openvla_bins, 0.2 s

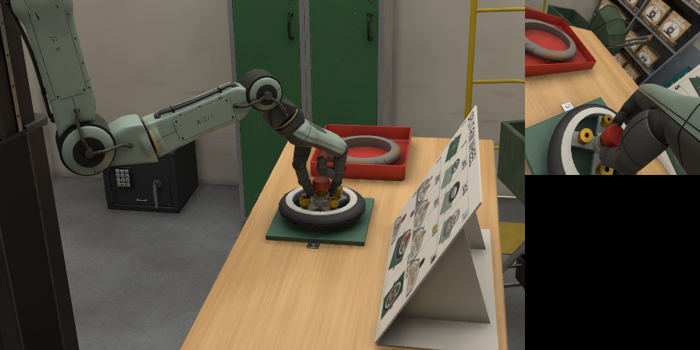R 122 25 1719, 4 91 41, 97 -13 18, 15, tips 19 32 147, 21 79 149, 8 53 76, -13 50 69. Camera 804, -5 -91 -41

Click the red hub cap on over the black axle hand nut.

128 128 128 128 128 128 63 127 121 128 127 135 129 128 127 132 128 127 130
